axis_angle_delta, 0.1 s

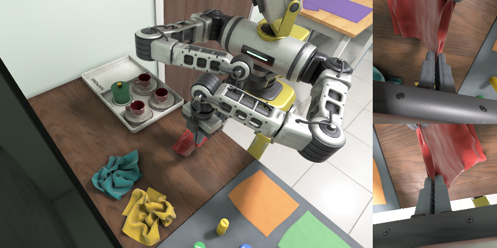R 325 11 140, 25 -4 -97, -15 -99 0, 3. L 412 0 139, 0 0 -100, 15 99 0, 4. Base. Camera 813 236 750, -53 -38 -76, -63 78 5

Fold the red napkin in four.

right position: 0.2 1.3 2.7; rotation: -0.67 0.69 0.26 0.1; gripper: 0.5
left position: 0.3 1.3 2.8; rotation: -0.01 1.00 -0.06 0.1; gripper: 0.0
base: 0.0 0.0 0.0
